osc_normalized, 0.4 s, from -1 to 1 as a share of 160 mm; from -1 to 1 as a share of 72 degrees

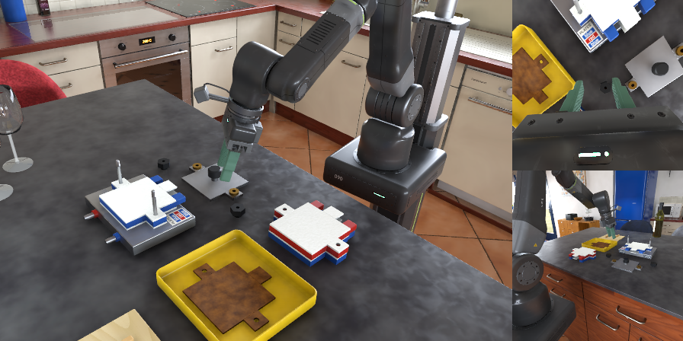R 599 -114 139, 21 -18 -96, -65 -76 0, 46. Base. Camera 1164 431 628, -66 -54 -53, -65 76 4

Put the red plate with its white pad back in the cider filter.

[-0.160, 0.561, -0.004, 0.069, 0.050, -0.293, 0.16, 0.000, 0.000, 0.000]
